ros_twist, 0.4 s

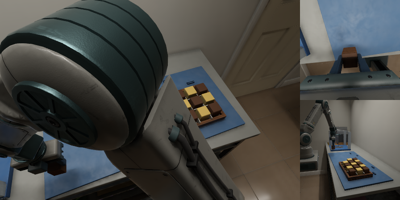R 359 369 131, 0 -1 -100, -3 -100 1, 39. Base. Camera 130 134 696, 54 -18 -82, -31 -95 1

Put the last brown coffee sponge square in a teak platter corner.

twist: {linear: {x: 0.030, y: -0.220, z: 0.017}, angular: {x: 0.00, y: 0.01, z: 0.05}}
gripper: {position: 0.036}
cmd_vel: {linear: {x: 0.000, y: 0.000}, angular: {z: 0.000}}
